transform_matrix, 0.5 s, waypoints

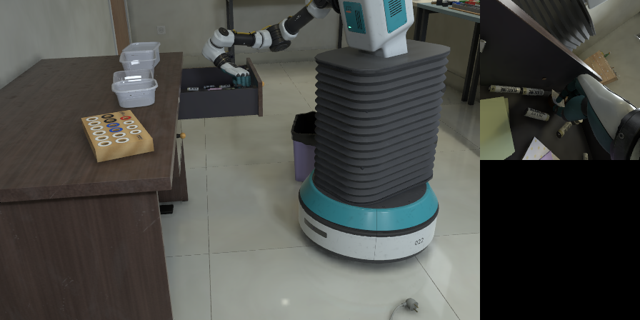R 398 -323 607, 5 28 -96, -49 85 22, 0, tips 15 38 124, 16 59 125, 7 44 74, -10 40 66, -21 39 60. Base. Camera 1290 1174 1141, -45 -78 -42, -86 51 -3
matrix: -0.873 -0.486 0.050 0.398 -0.456 0.846 0.276 -0.323 -0.176 0.218 -0.960 0.607; gripper: 0.000; thumb: 0.015 0.038 0.124; index: 0.016 0.059 0.125; middle: 0.007 0.044 0.074; ring: -0.010 0.040 0.066; little: -0.021 0.039 0.060
base: 0.000 0.000 0.000

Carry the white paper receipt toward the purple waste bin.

matrix: -0.873 -0.486 0.050 0.398 -0.455 0.846 0.276 -0.323 -0.176 0.218 -0.960 0.609; thumb: 0.015 0.046 0.125; index: 0.017 0.052 0.125; middle: 0.006 0.044 0.074; ring: -0.010 0.040 0.067
